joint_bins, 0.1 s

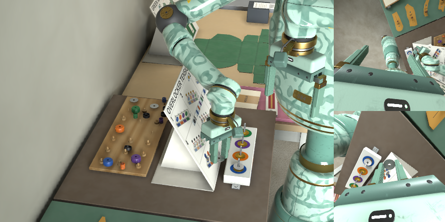R joints 62 35 -105 110 78 -84 23, 311 -135 130, 1 -1 -100, 100 -7 1, 30. L joints 115 36 -103 111 -103 102 -139, 389 134 466, 0 0 -100, 0 -100 0, 110. Torso joints 546. Base. Camera 1264 729 1080, -56 -64 -53, -75 66 -1

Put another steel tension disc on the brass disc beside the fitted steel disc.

119 136 122 142 111 128 136 47 128 128 128 128 128 128 128 255 128 128 128 128
